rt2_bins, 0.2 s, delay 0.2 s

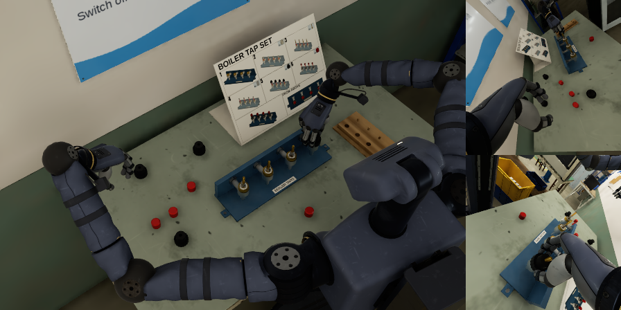R 493 -134 909, 0 -1 -100, -43 90 0, 34, tips 15 21 124, 25 71 125, 5 71 126, -10 42 57, -22 41 52. L 480 481 1093, 0 0 -100, -44 90 0, 35, tips 15 -22 124, 24 -72 125, 6 -72 126, -10 -40 66, -21 -39 59. Base. Camera -253 512 2139, 53 -25 -81, -43 -90 0

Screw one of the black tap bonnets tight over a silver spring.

0 128 129 128 128 127 105 202 128 128 128 128 128 128 128 128 128 128 128 128 128 128 128 128 128 128 128 128 128 163 128 128 128 128 128 128 128 128 128 128 128 128 128 128 128 128 128 128
